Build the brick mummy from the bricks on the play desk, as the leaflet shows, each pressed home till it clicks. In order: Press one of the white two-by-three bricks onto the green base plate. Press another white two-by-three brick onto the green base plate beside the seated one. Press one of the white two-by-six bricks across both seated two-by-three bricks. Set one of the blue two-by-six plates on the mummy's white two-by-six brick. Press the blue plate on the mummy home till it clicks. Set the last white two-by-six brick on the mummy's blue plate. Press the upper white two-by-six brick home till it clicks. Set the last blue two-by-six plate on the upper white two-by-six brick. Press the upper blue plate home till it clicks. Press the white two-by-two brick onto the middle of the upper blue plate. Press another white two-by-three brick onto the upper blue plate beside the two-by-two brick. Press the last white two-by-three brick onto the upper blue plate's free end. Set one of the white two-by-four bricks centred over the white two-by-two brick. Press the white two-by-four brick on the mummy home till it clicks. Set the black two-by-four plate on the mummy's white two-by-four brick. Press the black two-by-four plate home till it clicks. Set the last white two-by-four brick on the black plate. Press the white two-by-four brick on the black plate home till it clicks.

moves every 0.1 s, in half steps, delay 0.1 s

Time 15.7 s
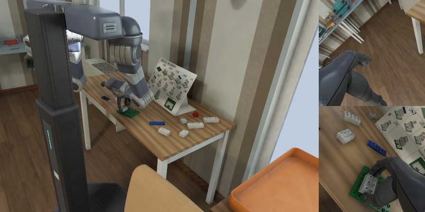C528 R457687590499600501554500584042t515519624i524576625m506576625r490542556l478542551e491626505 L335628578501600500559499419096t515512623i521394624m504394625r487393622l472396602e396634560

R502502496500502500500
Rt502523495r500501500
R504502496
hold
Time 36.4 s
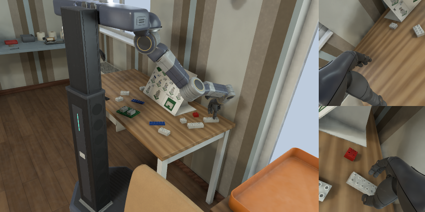C528 R599683571500600500486500599048t515516624i523578625m506579625r490540566l478539560e549610499 L389644701500600500404500471096t515512623i521394624m504394625r487393622l472396602e400612634

R498530500i500499500m500499500
R498522498t501511498i500494499m500495499r500500498l501500498
R500514498t500502500i500498500m500499500r500500501l501500500
Rt500509498i500495499m500495499r500500499l501500498
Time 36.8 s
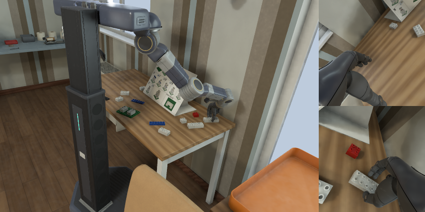C528 R599689572500600500486500599035t516523623i523573625m506575624r490540565l479539559e549612503 L390644701500600500404500471096t515512623i521394624m504394625r487393622l472396602e400612634

R498502498t499494501i500503501m500501501r500500501l500500501
hold
Rm500502501
hold
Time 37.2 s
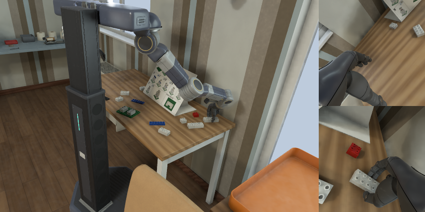C528 R599690572500600500486500599040t515520624i523574626m506575625r490540566l479539560e549612503 L390644701500600500404500471096t515512623i521394624m504394625r487393622l472396602e400612634

hold
Rt500509500i500490500m500492500
Rt500513500i500486500m500488500
Rt500512500i500491499m500488500
Rt501501500i500497499m500499500
